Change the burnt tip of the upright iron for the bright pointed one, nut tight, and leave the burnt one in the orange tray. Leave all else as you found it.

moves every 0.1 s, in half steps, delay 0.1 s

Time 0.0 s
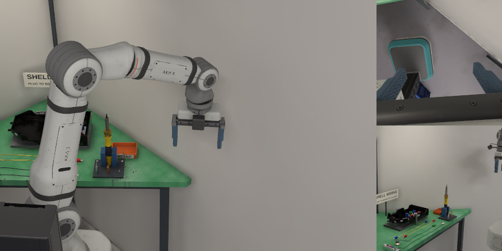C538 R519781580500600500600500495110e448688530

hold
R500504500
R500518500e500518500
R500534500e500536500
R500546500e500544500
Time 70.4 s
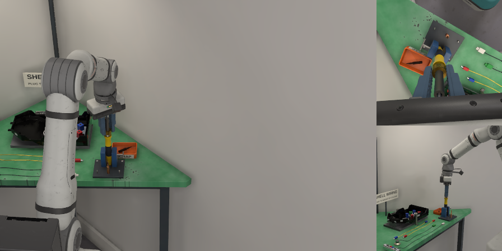C538 R450819640500600500411500454022e436716560

R502500500500522500507
R500500500500432500500
R500500500500388500500
R500500500500380500500
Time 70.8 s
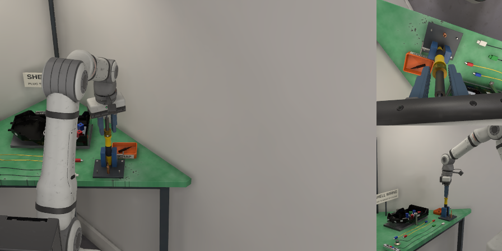C538 R450820641500600500413501450029e436716560

R500500500500380500500
R500500500500378500500
R500498498500378500500
R500498498500380500500
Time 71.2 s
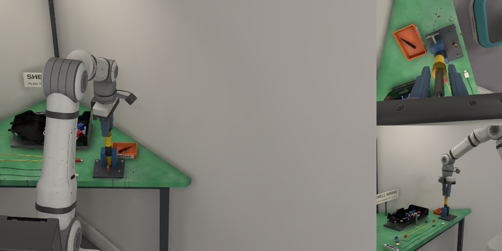C538 R450820641500600500486501401029e436716560

R500500500500380500500
R500500500500380500500
R500500500500380500500
R500500500500380500500
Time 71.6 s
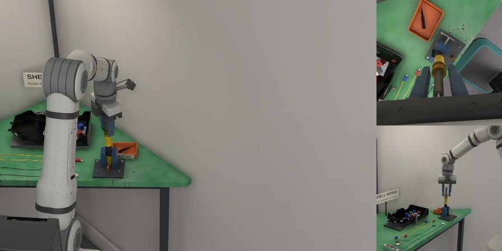C538 R450819640500600501568500427029e436716560

R500500500500378500500
R500500500500378500500
R500498500500380500500
R500500500500380500500
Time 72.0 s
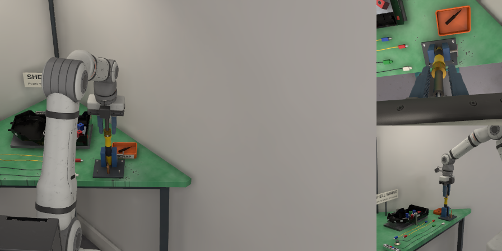C538 R450820640500600500600500508029e436716560

R500500500500380500500
R500500500502380500500
R500498500502380500500
R500498498500380498500
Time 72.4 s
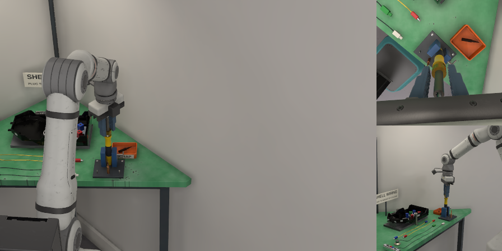C538 R450820641499600501556500583029e436716560

R500500500500378498500
R500500500500378500500
R500500500500380500500
R500500500502380500500
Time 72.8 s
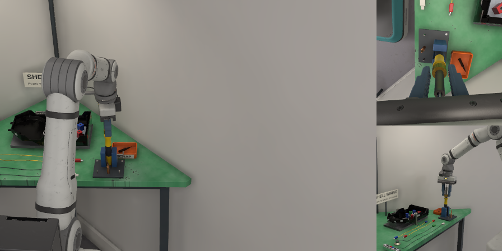C538 R450819640500600500470500595029e436716560

R500500500502380500500
R500498500500388500500
R500500500500430500500
R500500500500474500500
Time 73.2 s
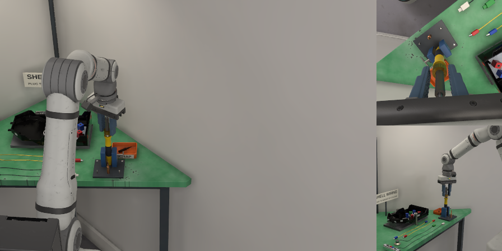C538 R450819641500600500409500542029e436716560

hold
hold
R500500500500504500471
R500500500500516500500
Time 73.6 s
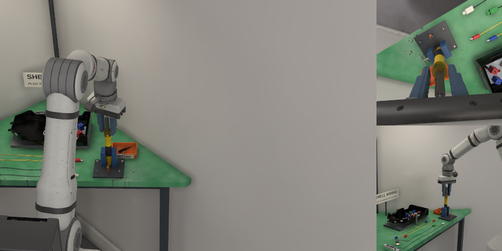C538 R450819641500600500408500538029e436716560

R500500500500556500500
R500500500500596500500
R502500498500616500500
R502500498500620500500
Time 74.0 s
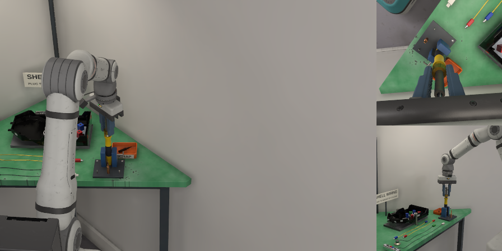C538 R450820641500600501437500578022e436716560

R502500498500620500500
R502500498500620500500
R502500498500620500500
R502500500500620500500
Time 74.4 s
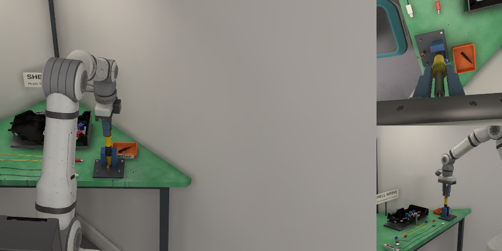C538 R450820641500600501521499598022e436716560

R502500500500620502500
R502500500500620502500
R502500500498620500500
R502500500498620500500
